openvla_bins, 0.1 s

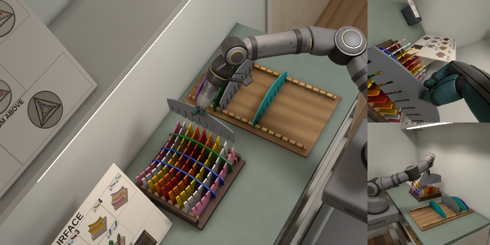R 52 -34 1466, -16 41 90, -58 69 -42, 0, tips 13 33 104, 18 44 106, 3 46 105. Base. Camera 1453, -14 -55 -83

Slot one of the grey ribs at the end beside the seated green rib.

128 129 129 127 128 127 1 128 128 128 128 128 128 128 128 128 128 128 128
